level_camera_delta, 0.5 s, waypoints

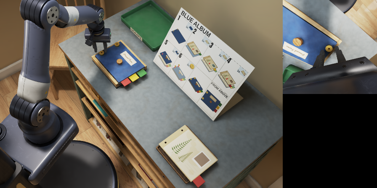R -202 1115 958, 1 100 0, -100 1 3, 36. Base. Camera 1196, -1 84 53, 100 1 0

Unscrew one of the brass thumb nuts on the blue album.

R501499499500500500500 B500500500
